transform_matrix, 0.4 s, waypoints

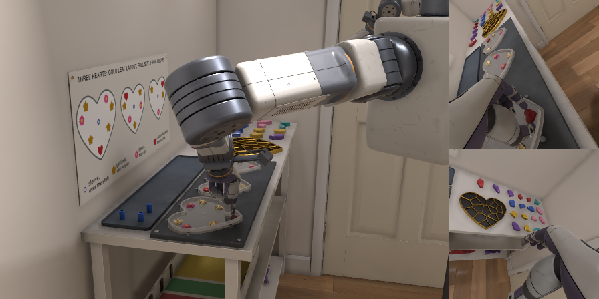R 472 -409 295, 0 0 -100, 100 0 0, 96, tips 15 -12 123, 21 106 124, 4 106 125, -13 107 122, -28 104 102. L 365 265 18, 0 -1 -100, -59 81 0, 14, tips 15 -27 125, 15 -69 126, 6 -44 72, -10 -41 64, -21 -39 57. Base. Camera -336 964 456, 69 -67 -27, -70 -72 0
right matrix: 0.000 1.000 0.002 0.472 1.000 0.000 0.000 -0.409 0.000 0.002 -1.000 0.295; gripper: 0.096; thumb: 0.015 -0.012 0.123; index: 0.021 0.106 0.124; middle: 0.004 0.106 0.125; ring: -0.013 0.107 0.122; little: -0.028 0.104 0.102
left matrix: -0.805 -0.593 -0.001 0.365 -0.593 0.805 -0.005 0.265 0.003 -0.004 -1.000 0.018; gripper: 0.014; thumb: 0.015 -0.027 0.125; index: 0.015 -0.069 0.126; middle: 0.006 -0.044 0.072; ring: -0.010 -0.041 0.064; little: -0.021 -0.039 0.057
base: 0.000 0.000 0.000

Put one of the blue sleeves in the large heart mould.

right matrix: 0.001 1.000 0.002 0.472 1.000 -0.001 0.000 -0.409 0.000 0.002 -1.000 0.295
left matrix: -0.805 -0.593 0.000 0.365 -0.593 0.805 -0.005 0.266 0.003 -0.004 -1.000 0.048; gripper: 0.015; thumb: 0.015 -0.026 0.125; index: 0.015 -0.068 0.125; middle: 0.006 -0.044 0.074; ring: -0.010 -0.041 0.066; little: -0.021 -0.039 0.059
